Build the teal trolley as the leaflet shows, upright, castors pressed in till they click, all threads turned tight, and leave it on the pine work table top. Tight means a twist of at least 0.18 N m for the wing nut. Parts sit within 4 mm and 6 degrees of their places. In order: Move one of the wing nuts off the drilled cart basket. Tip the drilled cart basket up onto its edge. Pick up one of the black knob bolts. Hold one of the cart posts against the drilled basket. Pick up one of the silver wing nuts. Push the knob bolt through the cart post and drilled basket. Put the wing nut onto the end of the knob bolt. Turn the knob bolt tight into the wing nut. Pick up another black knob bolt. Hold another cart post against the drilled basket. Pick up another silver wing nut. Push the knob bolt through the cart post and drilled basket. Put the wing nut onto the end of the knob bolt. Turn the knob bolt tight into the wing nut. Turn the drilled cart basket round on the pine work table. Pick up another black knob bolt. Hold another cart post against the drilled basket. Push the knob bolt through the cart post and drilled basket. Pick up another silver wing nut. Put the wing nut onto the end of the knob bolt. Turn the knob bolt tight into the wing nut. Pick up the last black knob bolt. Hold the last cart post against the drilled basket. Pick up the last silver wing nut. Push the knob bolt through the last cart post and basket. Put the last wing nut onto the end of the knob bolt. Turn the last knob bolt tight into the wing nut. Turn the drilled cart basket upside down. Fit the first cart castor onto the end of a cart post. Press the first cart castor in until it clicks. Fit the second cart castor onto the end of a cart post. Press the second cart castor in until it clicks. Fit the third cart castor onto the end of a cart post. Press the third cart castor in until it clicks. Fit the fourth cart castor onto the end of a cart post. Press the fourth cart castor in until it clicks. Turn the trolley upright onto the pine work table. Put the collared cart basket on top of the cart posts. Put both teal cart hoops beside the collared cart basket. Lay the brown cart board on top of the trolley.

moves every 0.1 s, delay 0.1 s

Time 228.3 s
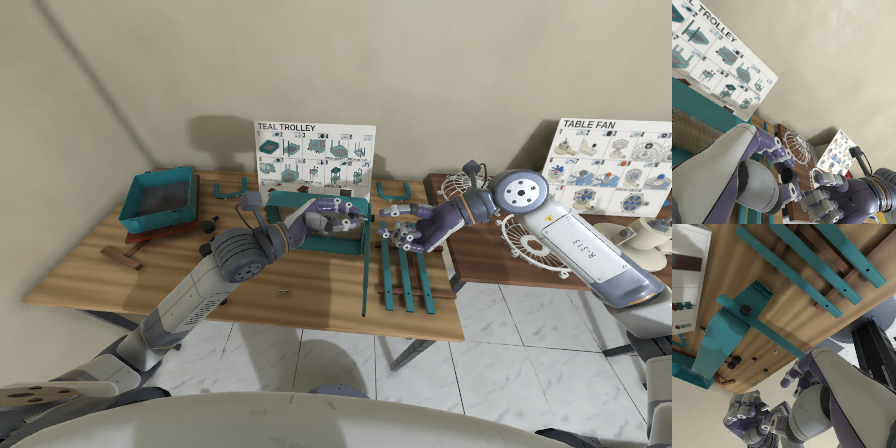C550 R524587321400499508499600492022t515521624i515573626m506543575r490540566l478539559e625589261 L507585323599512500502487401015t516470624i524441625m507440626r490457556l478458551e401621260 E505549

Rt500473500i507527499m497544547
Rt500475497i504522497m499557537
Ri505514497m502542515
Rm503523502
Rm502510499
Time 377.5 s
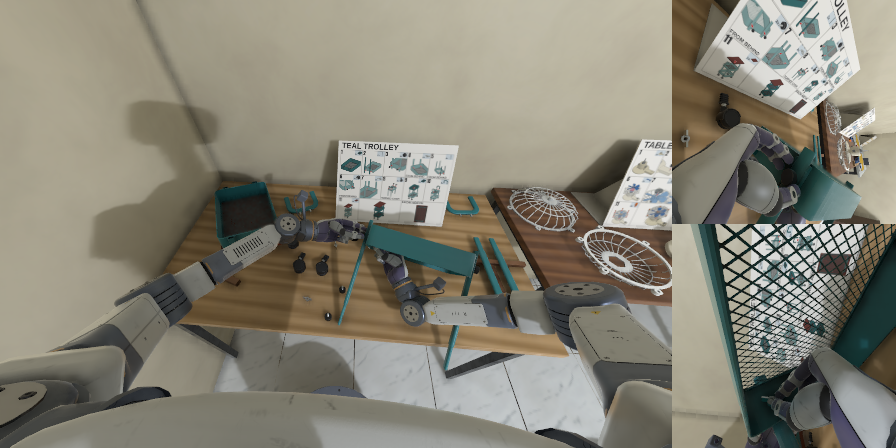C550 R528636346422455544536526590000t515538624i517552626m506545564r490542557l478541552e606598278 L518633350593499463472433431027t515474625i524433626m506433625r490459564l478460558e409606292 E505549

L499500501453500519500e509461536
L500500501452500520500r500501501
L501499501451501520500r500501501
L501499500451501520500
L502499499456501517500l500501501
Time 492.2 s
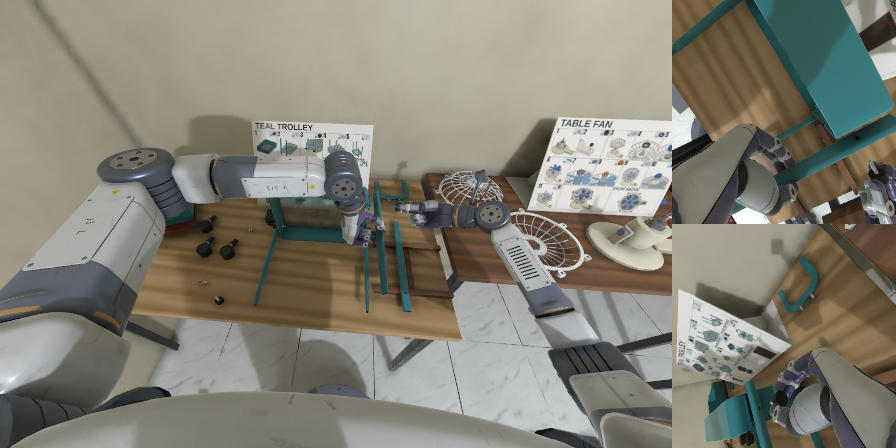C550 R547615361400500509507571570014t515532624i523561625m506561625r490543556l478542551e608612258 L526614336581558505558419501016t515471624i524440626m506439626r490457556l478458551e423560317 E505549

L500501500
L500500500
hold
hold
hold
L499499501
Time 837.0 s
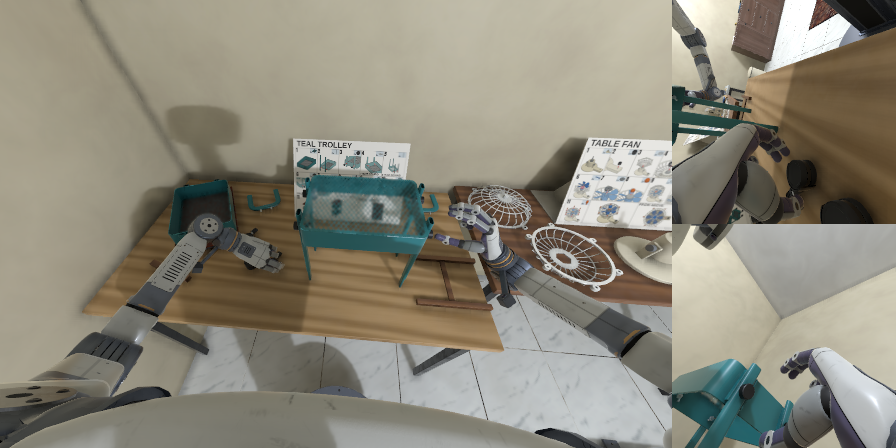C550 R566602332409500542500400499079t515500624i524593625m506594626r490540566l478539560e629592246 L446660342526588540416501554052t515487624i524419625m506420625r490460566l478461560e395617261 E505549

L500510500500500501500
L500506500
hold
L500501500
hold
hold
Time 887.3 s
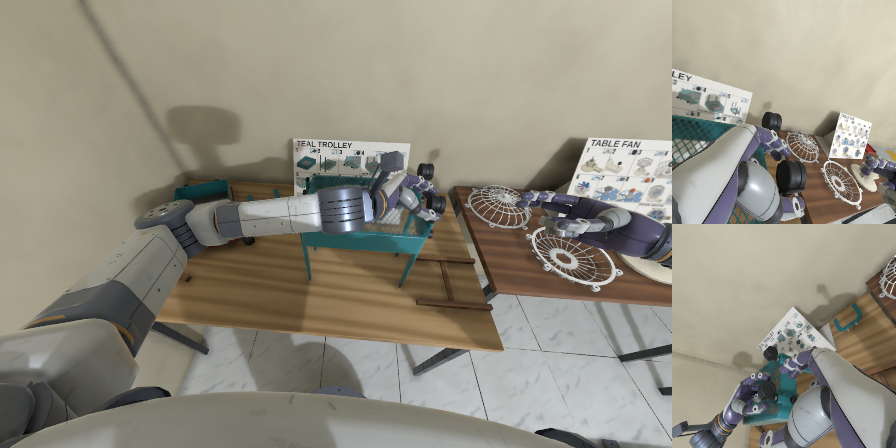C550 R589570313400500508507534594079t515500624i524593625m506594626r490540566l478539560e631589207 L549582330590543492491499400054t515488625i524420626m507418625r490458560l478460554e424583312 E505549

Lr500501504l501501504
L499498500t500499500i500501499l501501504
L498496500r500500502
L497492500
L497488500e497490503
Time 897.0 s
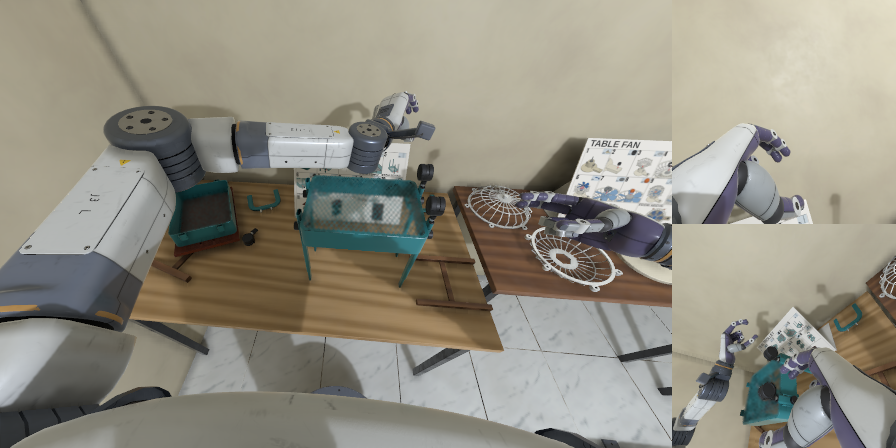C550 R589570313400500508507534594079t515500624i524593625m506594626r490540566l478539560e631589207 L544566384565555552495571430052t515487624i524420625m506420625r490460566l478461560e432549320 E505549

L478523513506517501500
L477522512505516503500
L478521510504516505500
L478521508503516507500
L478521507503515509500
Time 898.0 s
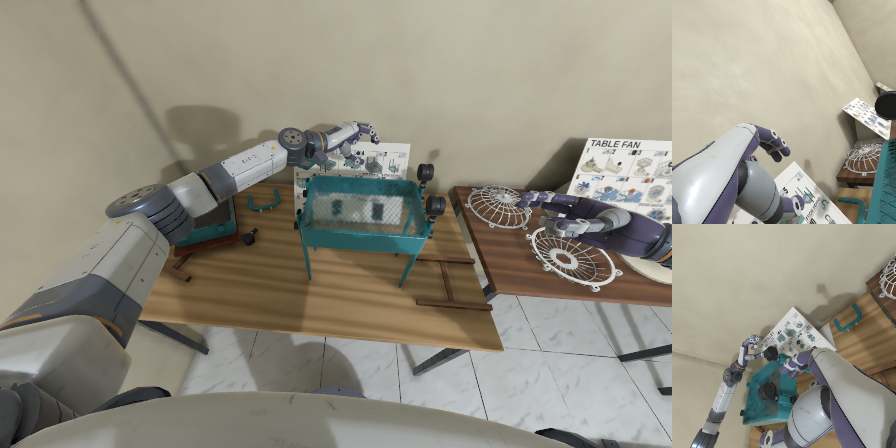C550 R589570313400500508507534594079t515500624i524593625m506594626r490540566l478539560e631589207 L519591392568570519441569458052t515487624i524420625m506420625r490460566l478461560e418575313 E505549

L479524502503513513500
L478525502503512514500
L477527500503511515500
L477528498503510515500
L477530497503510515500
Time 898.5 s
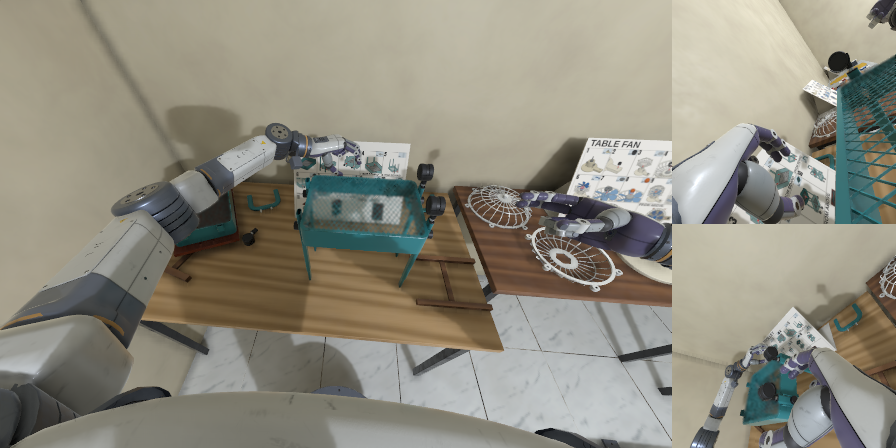C550 R589570313400500508507534594079t515500624i524593625m506594626r490540566l478539560e631589207 L507604392553584511420554475052t515487624i524420625m506420625r490460566l478461560e420574314 E505549

L476534495504509515500
L475537492504508516500
L473540490503508517500
L471541487502507517500
L470542485502505516500
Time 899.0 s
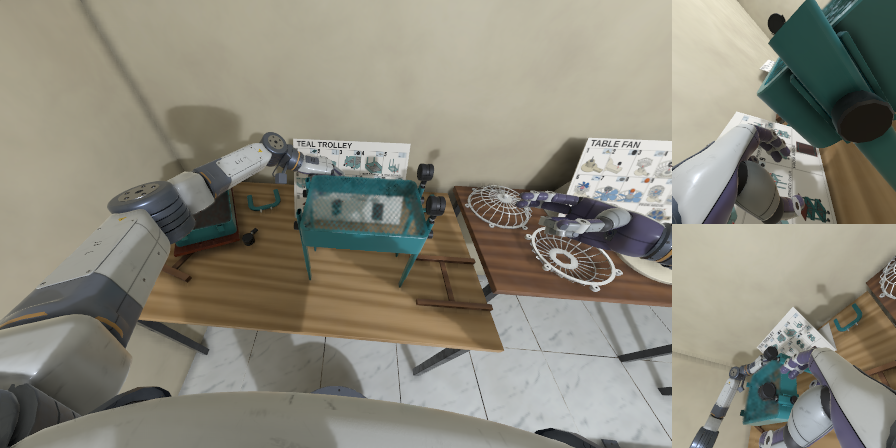C550 R589570313400500508507534594079t515500624i524593625m506594626r490540566l478539560e631589207 L491627387525596510404526493052t515487624i524420625m506420625r490460566l478461560e418574313 E505549

L471541483502504515500
L472540483501503514500
L475537485501502513500
L483531489501501509500
L490525493500500505500
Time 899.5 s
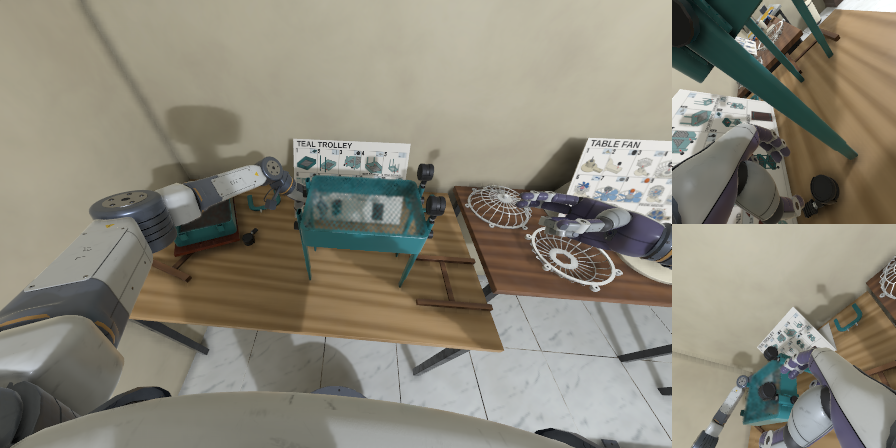C550 R589570313400500508507534594079t515500624i524593625m506594626r490540566l478539560e631589207 L477646380503599512400503498052t515487624i524420625m506420625r490460566l478461560e412575311 E505549

L496518497
L499510499
L500504500
hold
L500500500
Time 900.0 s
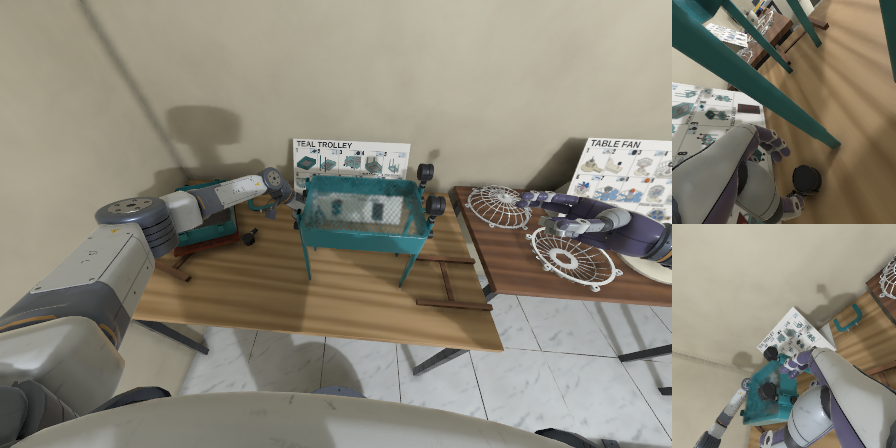C550 R589570313400500508507534594079t515500624i524593625m506594626r490540566l478539560e631589207 L475653378500599512400500498052t515487624i524420625m506420625r490460566l478461560e412578310 E505549

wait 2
L500502500
L500505500
L500509500
L500511501
L501514500
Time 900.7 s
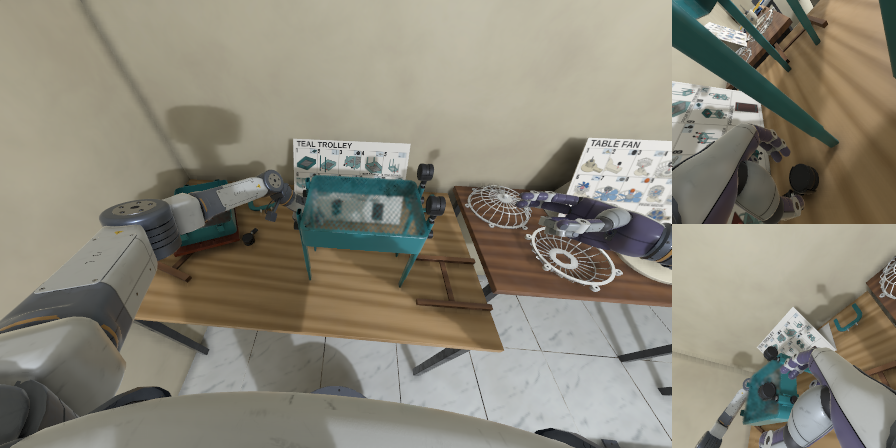C550 R589570313400500508507534594079t515500624i524593625m506594626r490540566l478539560e631589207 L475656378500599512400500498052t515487624i524420625m506420625r490460566l478461560e412579310 E505549

L501515500
L500514500
L499513500
L500510500
L501506500
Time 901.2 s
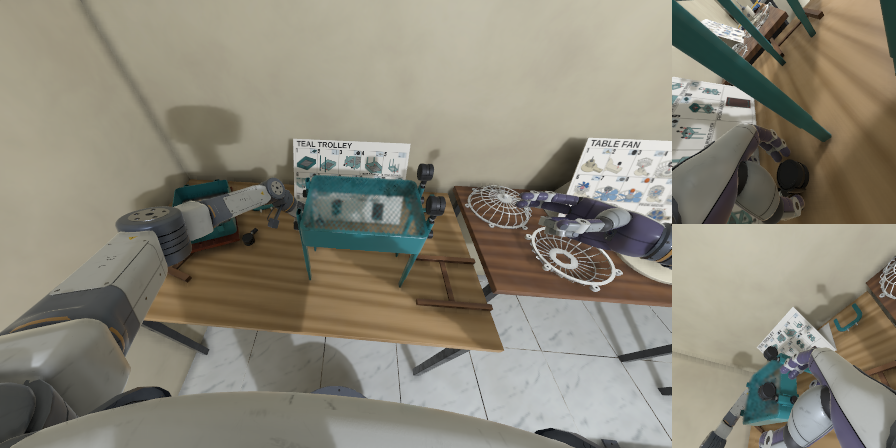C550 R589570313400500508507534594079t515500624i524593625m506594626r490540566l478539560e631589207 L475663378500599512400500498052t515487624i524420625m506420625r490460566l478461560e416584309 E505549

L500503500
hold
hold
Lt500494500i500505500m500505500
hold
Li500505500m500505500
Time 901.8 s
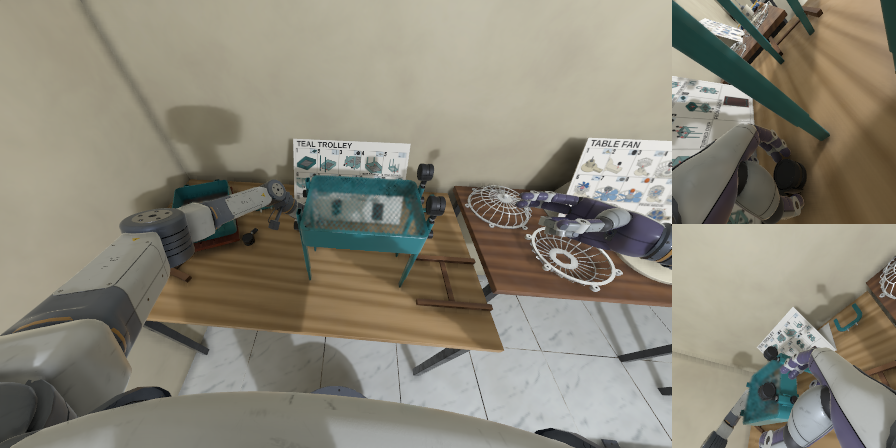C550 R589570313400500508507534594079t515500624i524593625m506594626r490540566l478539560e631589207 L475664378500599512400500498045t515483625i524424625m506423625r490460566l478461560e417585309 E505549

Lt500496500i500505500m500505500
Lt500496500i500505500m500505500
Lt500496500i500505500m500505500
Lt500501500i500505500m500499500
Lt500495499i499502500m500502499
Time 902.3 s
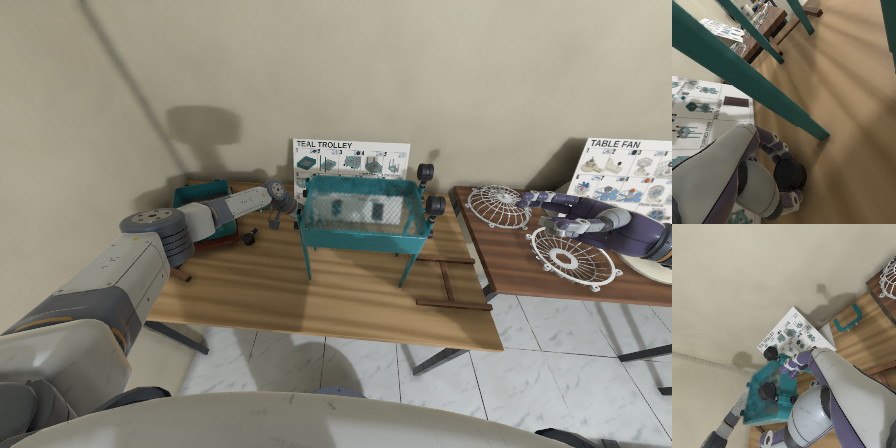C550 R589570313400500508507534594079t515500624i524593625m506594626r490540566l478539560e631589207 L475664378500599512400500498038t515481625i524430626m506428626r490460566l478461560e417585309 E505549

Lt501485497i499505499m500506498r500500498l501499498
Lt501481496i499506498m500508498r500500497
Li499507498l501500497
Li499509498m500509498r500500497l501500497
Lr500500497
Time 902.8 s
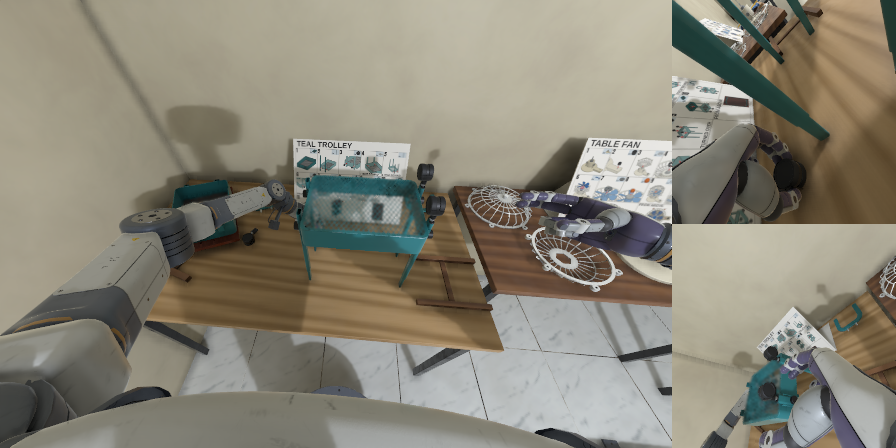C550 R589570313400500508507534594079t515500624i524593625m506594626r490540566l478539560e631589207 L475664378500599512400500498035t515479624i524429625m507428625r490460563l479461557e417585309 E505549

Lr500500497l500500498
Lr500500497l500500498
hold
L500497500i499508498r500499497l500499498
L500494500
L500489501
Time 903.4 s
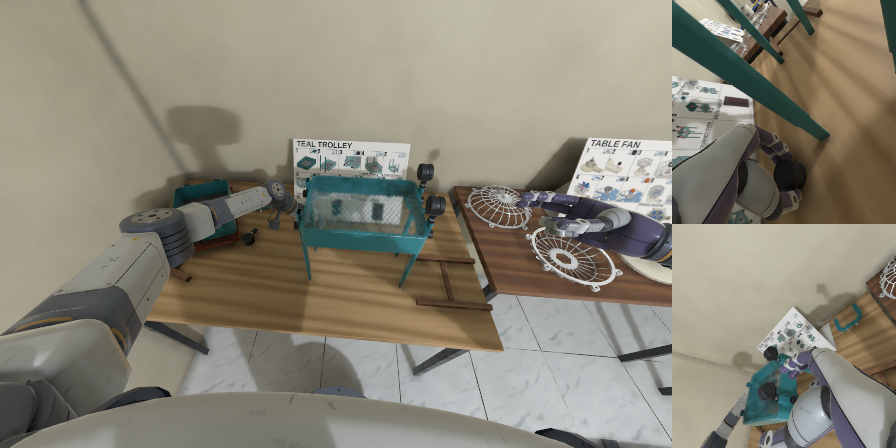C550 R589570313400500508507534594079t515500624i524593625m506594626r490540566l478539560e631589207 L475664378500599512400500498035t515479624i524430625m507428626r490460559l478460553e416584309 E505549

L500485501t502483496m499509497r500499499l500499498
L500483500
L500484499
L500487500r500499499
L500492500
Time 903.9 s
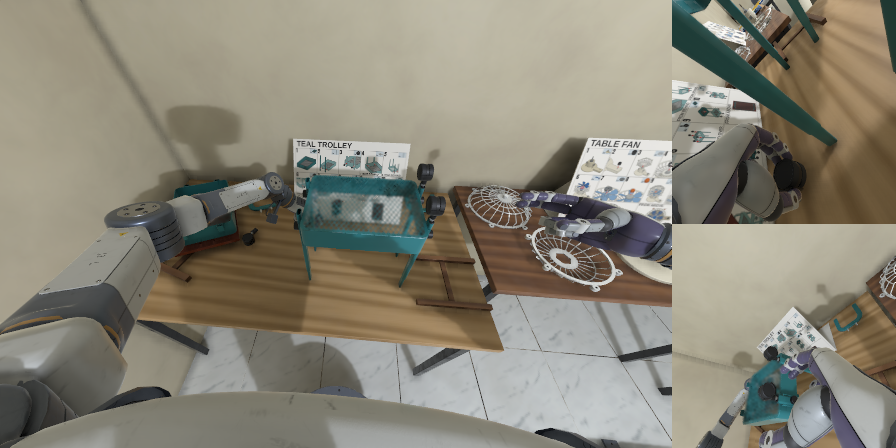C550 R589570313400500508507534594079t515500624i524593625m506594626r490540566l478539560e631589207 L475655378500599512400500498035t515479624i524430625m506429625r490459557l478459551e412579310 E505549

L500497500
hold
hold
L499496500501500498500t502476494i498512497m500512496r500499500
L498491500502499495500t502474493i498513497m500513496
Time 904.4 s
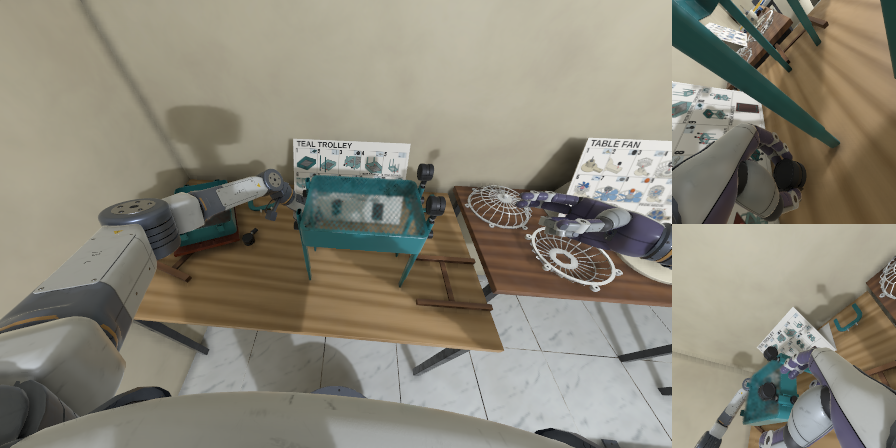C550 R589570313400500508507534594079t515500624i524593625m506594626r490540566l478539560e631589207 L475654378501599512400501498035t515479624i524430625m506429625r490458556l478459551e411579309 E505549

L497484499502498490500t502473493
L496477498503498486500
L494473498504498484500
L494471499504497483500t502470491i498516496m500515495
L494471499504496482500t503467489i498517495m500517494
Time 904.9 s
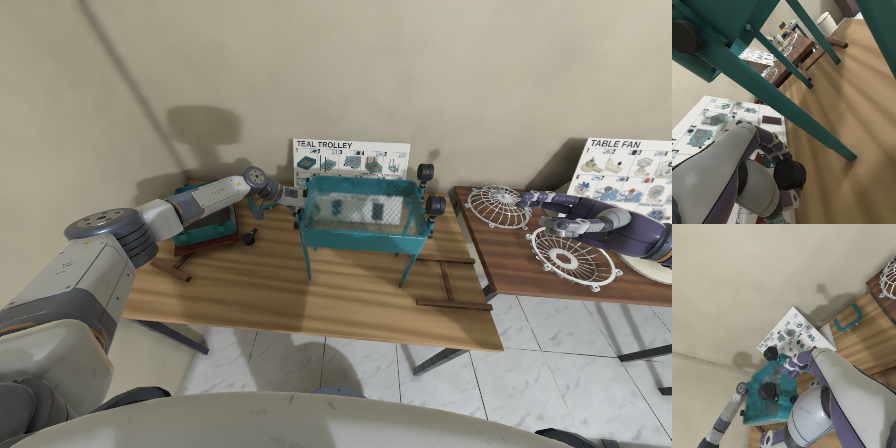C550 R589570313400500508507534594079t515500624i524593625m506594626r490540566l478539560e631589207 L474643378522596518403523495034t515478624i524430625m506429625r490457556l478459551e402580304 E505549

L494472498504495482500t503464486i497519494m500519492
L494472498503495482500
L494473498502495482500m500518493
L494475498501494483500t503464487
L494476497500493483500
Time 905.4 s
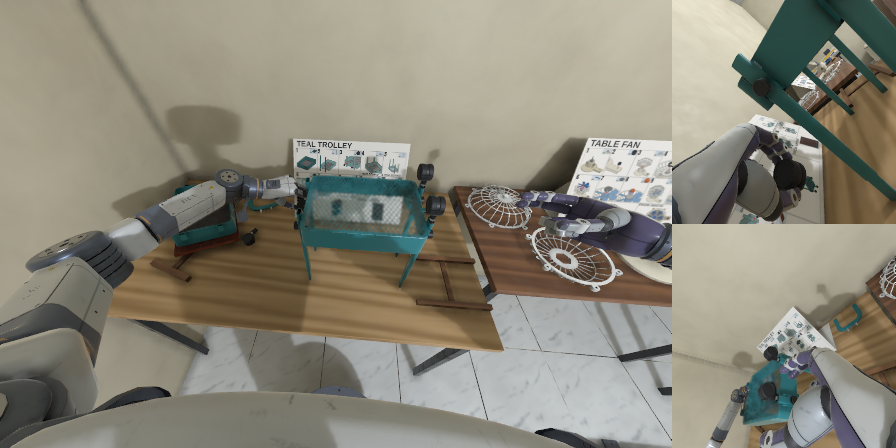C550 R589570313400500508507534594079t515500624i524593625m506594626r490540566l478539560e631589207 L471625377552581528418556488033t515478624i524430625m506429625r490457556l478459551e391586293 E505549

L495476496500492483500
L494477496500491484500
L494478496499491484500
L494479496498491484500
L495481496497491484500
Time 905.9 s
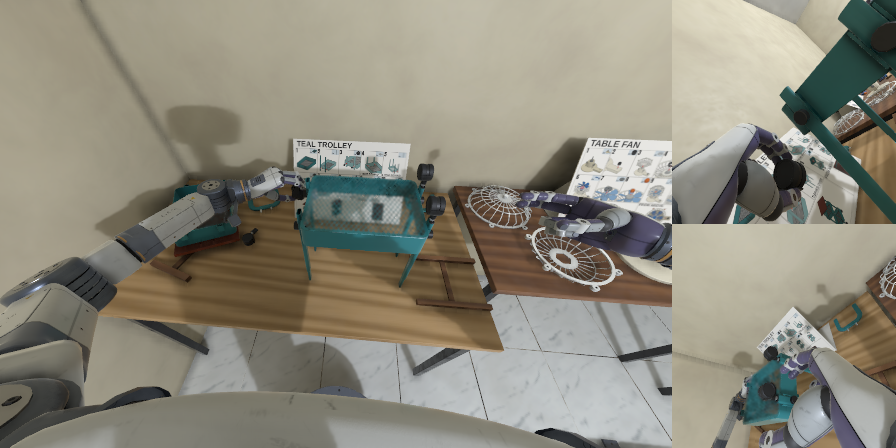C550 R589570313400500508507534594079t515500624i524593625m506594626r490540566l478539560e631589207 L469613376567565536439576477033t515478624i523430625m506429625r490457556l478459551e386591284 E505549

L494481495496491484500
L495482494495490485500
L495482494494490486500
L495483494494490486500
L496483494493490486500
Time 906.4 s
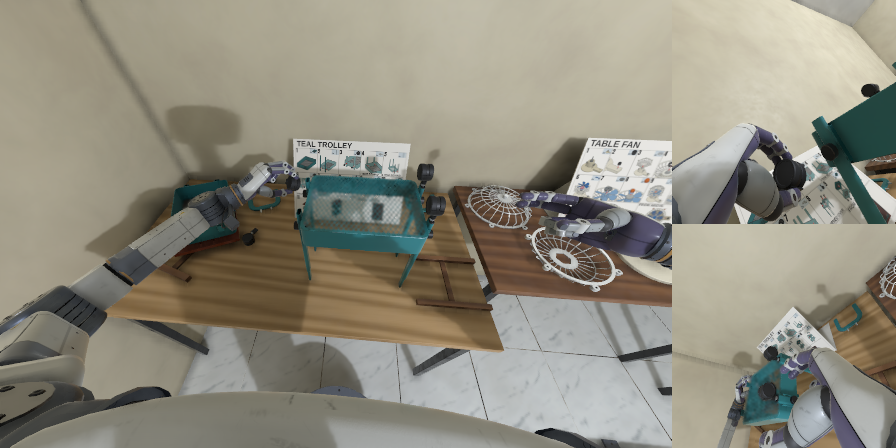C550 R589570313400500508507534594079t515500624i524593625m506594626r490540566l478539560e631589207 L466601373576547545471586459033t515478624i523430625m506429625r490457556l478459551e383599272 E505549

L497484494492490486500
L497484494492490487500
L498484494491490488500
L499483494490491488500
L500483493489491488500
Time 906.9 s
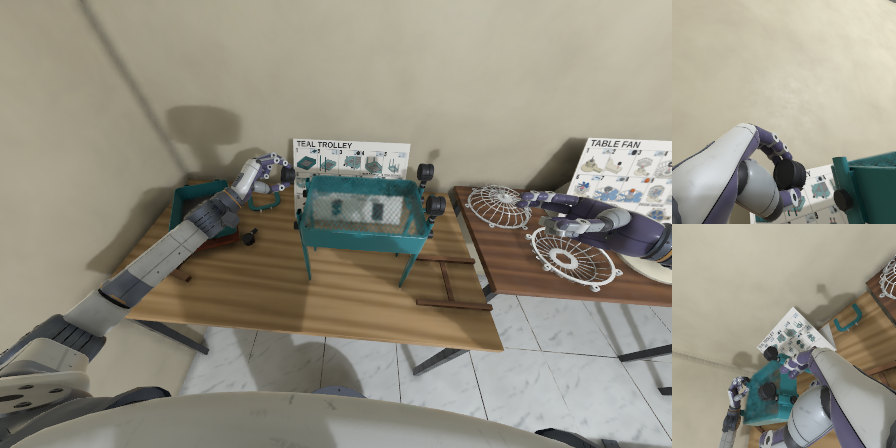C550 R589570313400500508507534594079t515500624i524593625m506594626r490540566l478539560e631589207 L465593370577537552498582443033t515478624i523430625m506429625r490457556l478459551e383604265 E505549

L501482493488492489500
L503482494487493489500
L504481495487494490500
L506480495486495490500
L507479495485496491500
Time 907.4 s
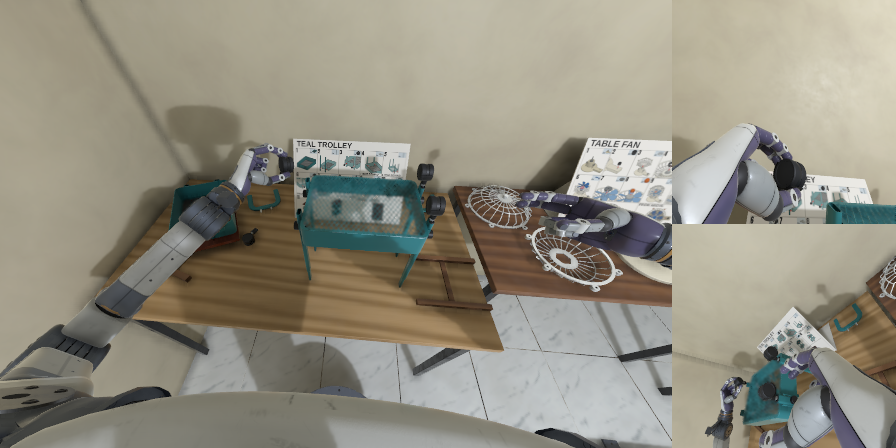C550 R589570313400500508507534594079t515500624i524593625m506594626r490540566l478539560e631589207 L466583367577534554523564427033t515478624i523430625m506429625r490457556l478459551e385608262 E505549

L509479496485499492500
L511478497485501492500e494481521
L512479498485502493500e494478523
L512480498484504493500
L512481499485507493500
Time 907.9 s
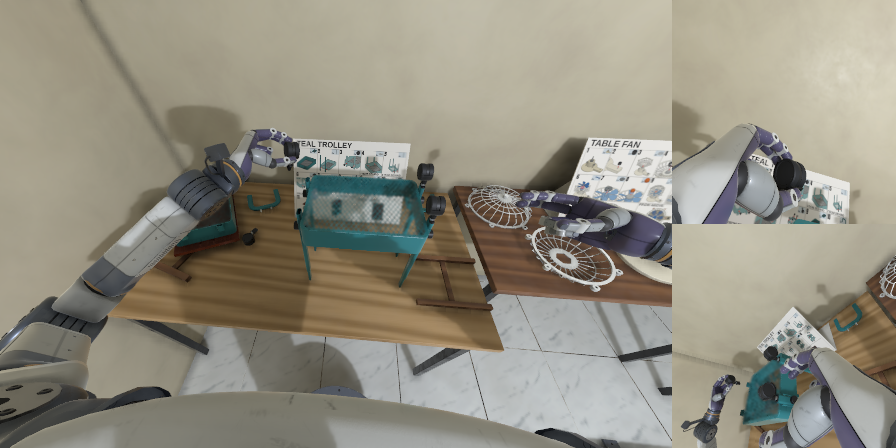C550 R589570313400500508507534594079t515500624i524593625m506594626r490540566l478539560e631589207 L472571365583536544531536412033t515478624i523430625m506429625r490457556l478459551e383600271 E505549

L512483500486508493500
L511487502487510493500t502464487
L509491502489511493500
L507495502491513492500
L506499502492514491500
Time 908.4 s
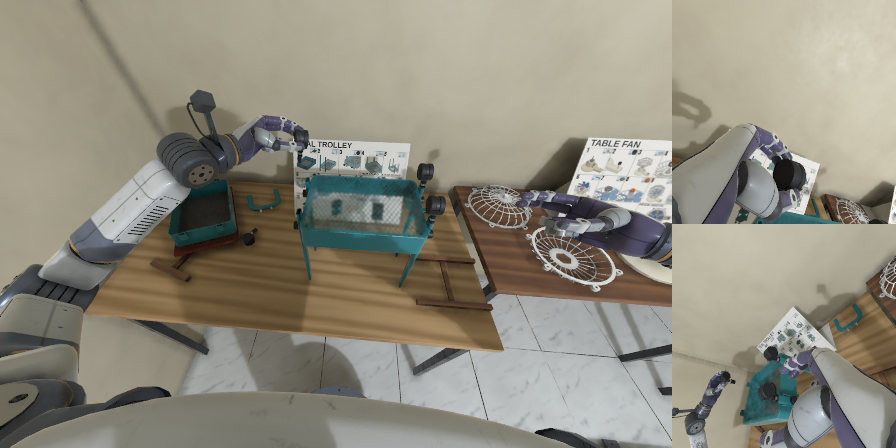C550 R589570313400500508507534594079t515500624i524593625m506594626r490540566l478539560e631589207 L478564364593532519517510402033t514478624i523430625m506429625r490457556l478459551e382589280 E505549

L503504503495513490500
L500508503497513490500
L499512503499511492500
L499514502500508493500
L500517500500504496500
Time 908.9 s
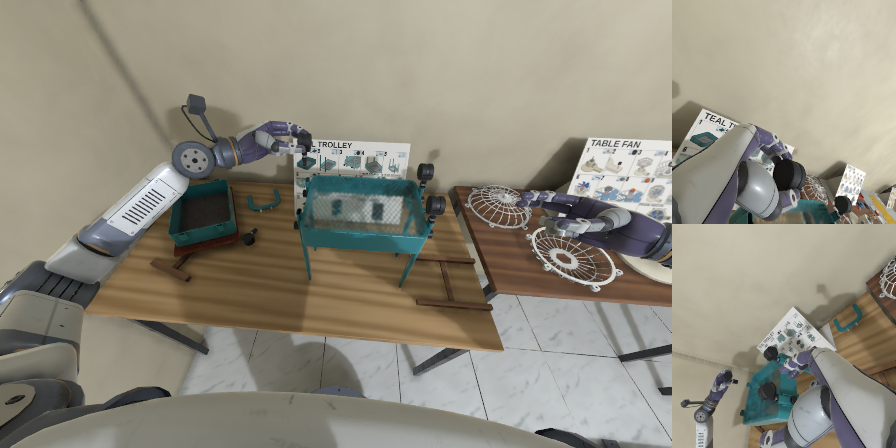C550 R589570313400500508507534594079t515500624i524593625m506594626r490540566l478539560e631589207 L479567365599517496495503400033t513478624i523430625m506429625r490457556l478459551e382588281 E505549

L500518500
L501514500500501499500
L500508500
L500504500500500500500t505464487
hold
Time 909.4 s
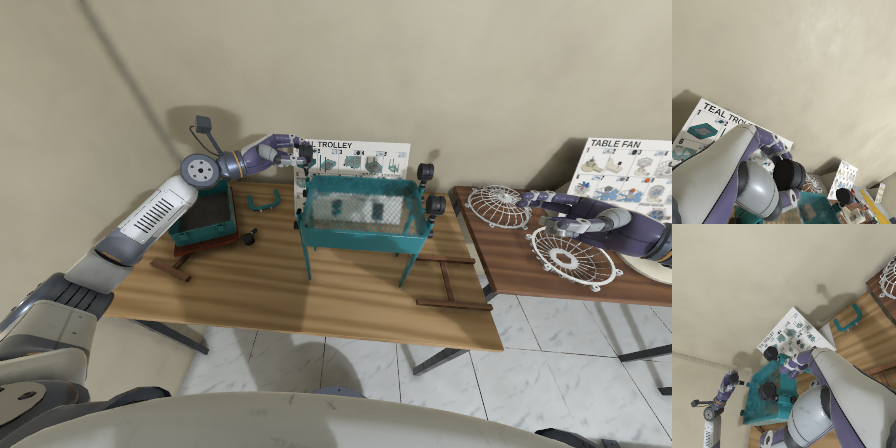C550 R589570313400500508507534594079t515500624i524593625m506594626r490540566l478539560e631589207 L479574365599513493492503400033t513478624i523430625m506429625r490457556l478459551e385595279 E505549

hold
hold
L500501500
L500502500499500500500
L499503500498499499500
L499504500498498499500
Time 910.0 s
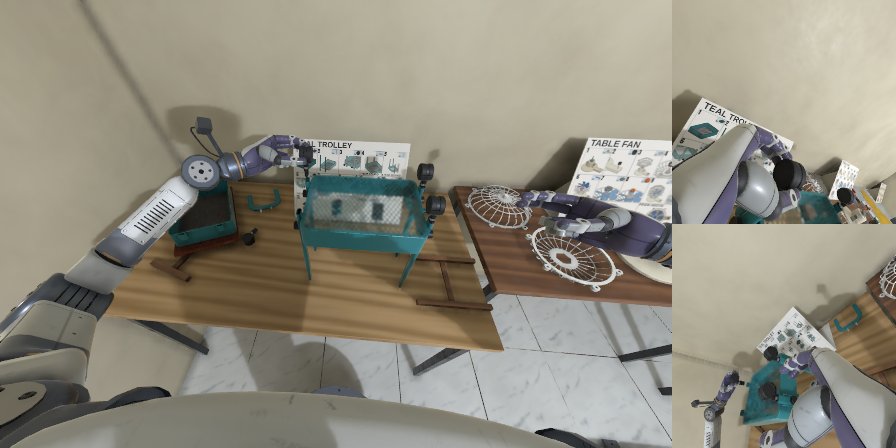C550 R589570313400500508507534594079t515500624i524593625m506594626r490540566l478539560e631589207 L479575365599514493492502400033t514478624i523430625m506429625r490457556l478459551e385595279 E505549

L500505499498499499500
L500505500498499499500
L500504500498499499500
hold
hold
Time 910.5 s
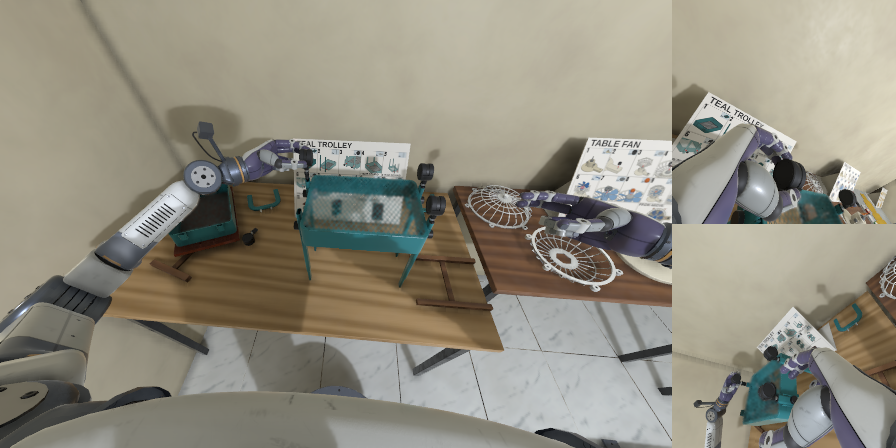C550 R589570313400500508507534594079t515500624i524593625m506594626r490540566l478539560e631589207 L479577365599511495495499400033t514478624i523430625m506429625r490457556l478459551e384595278 E505549

hold
L499501500
L499501500500499500500
L500502501
L500502500500499500500
L500503500
